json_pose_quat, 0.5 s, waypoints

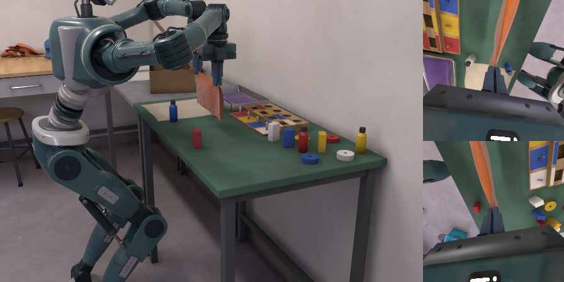R 351 -330 975, 0 0 -100, 99 -10 0, 2. L 370 -137 976, 0 0 -100, -100 9 0, 2. Base. Camera -304 -1641 1305, 41 85 -34, 90 -44 -1
{"right": {"position": [0.351, -0.330, 0.975], "rotation": [0.003, -0.742, -0.670, 0.000], "gripper": 0.002}, "left": {"position": [0.370, -0.137, 0.976], "rotation": [0.001, -0.675, 0.738, -0.002], "gripper": 0.002}, "base": [0.000, 0.000, 0.000]}

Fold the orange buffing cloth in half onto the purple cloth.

{"right": {"position": [0.351, -0.330, 1.005], "gripper": 0.004}, "left": {"position": [0.370, -0.137, 1.005], "gripper": 0.005}, "base": [0.000, -0.001, 0.000]}
